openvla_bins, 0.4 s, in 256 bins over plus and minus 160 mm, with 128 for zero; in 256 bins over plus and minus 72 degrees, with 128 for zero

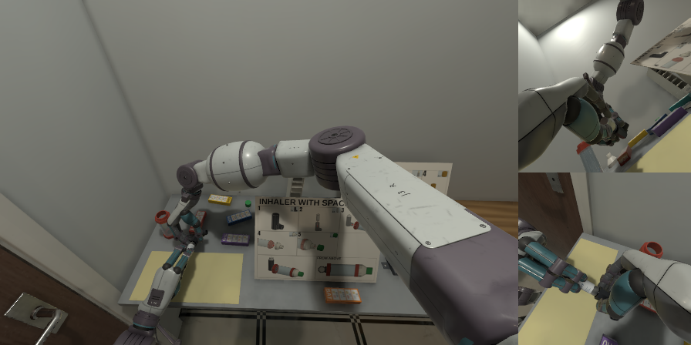R -239 243 724, 37 88 29, -92 31 24, 20, tips 21 34 154, 34 75 154, 9 76 154. L -243 273 655, 11 -33 94, -23 91 35, 13, tips 22 -39 153, 34 -72 154, 9 -72 154. Base. Camera 737, 0 -76 -65

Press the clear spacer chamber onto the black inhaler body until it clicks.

128 128 128 128 128 128 12 128 128 128 128 128 128 128 128 128 129 125 135 128 128 128 0 128 128 128 128 128 128 128 128 128 128 128 128
